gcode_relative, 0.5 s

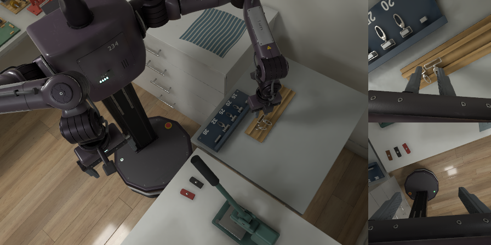R 415 -156 378, 0 0 -100, 0 -100 0, 110. L 470 379 68, 0 0 -100, 38 93 0, 29. Base. Camera 790 -106 1090, -42 20 -88, 61 79 -11

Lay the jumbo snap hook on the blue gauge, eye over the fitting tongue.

T2 G91 G1 X19.3 Y16.8 Z-8.7 A0.0 B-0.1 C31.3 S29.1
